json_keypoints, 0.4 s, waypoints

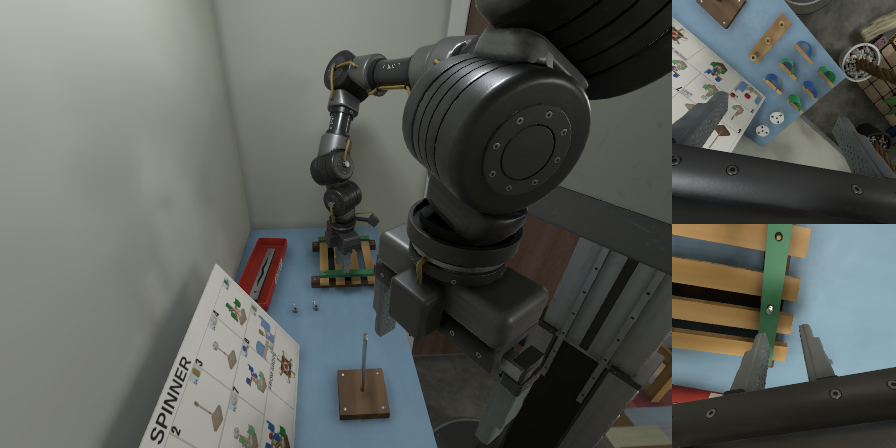R 202 -511 92, 0 0 -100, 16 99 0, 32. L 457 -8 424, 0 0 -100, 0 100 0, 110. Base. Camera 628 102 687, -47 -71 -53, -83 56 -1
{"right": {"points": [201.7, -510.9, 211.9, 197.6, -536.8, 91.9, 205.9, -485.2, 91.9]}, "left": {"points": [456.8, -8.1, 543.6, 456.8, 57.0, 423.6, 456.8, -73.0, 423.5]}, "base": [0.0, 0.0, 0.000]}

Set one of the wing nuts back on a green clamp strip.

{"right": {"points": [244.6, -500.6, 211.3, 256.9, -523.4, 91.3, 232.3, -477.3, 91.4]}, "left": {"points": [457.4, -8.7, 543.4, 457.3, 56.3, 423.4, 457.3, -73.7, 423.4]}}
